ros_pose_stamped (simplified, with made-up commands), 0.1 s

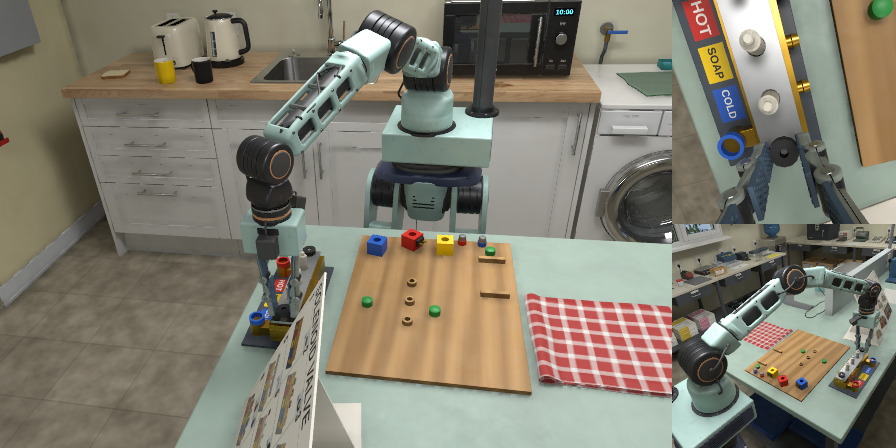R 673 -174 87, 1 0 -100, -8 100 0, 27. Base. Camera 1386 148 709, -82 -25 -51, -26 96 -5
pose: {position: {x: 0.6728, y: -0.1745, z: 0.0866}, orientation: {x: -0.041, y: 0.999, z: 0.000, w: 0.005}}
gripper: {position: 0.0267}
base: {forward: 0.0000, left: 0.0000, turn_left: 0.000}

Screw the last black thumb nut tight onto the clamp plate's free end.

pose: {position: {x: 0.6742, y: -0.1732, z: 0.0857}, orientation: {x: -0.045, y: 0.999, z: 0.000, w: 0.005}}
gripper: {position: 0.0417}
base: {forward: -0.0001, left: -0.0001, turn_left: 0.000}
